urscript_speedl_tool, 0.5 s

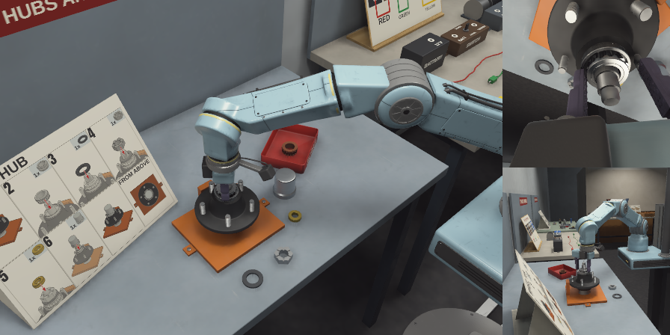R -55 760 717, 1 100 0, 5 0 100, 55. Base. Camera 1755, 0 69 72, 100 0 0

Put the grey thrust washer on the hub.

speedl(in_tool([-0.001, -0.009, -0.060, 0.00, 0.00, 0.00]), a=5)
rq_move(59)
set_base([0.000, 0.000, 0.000])
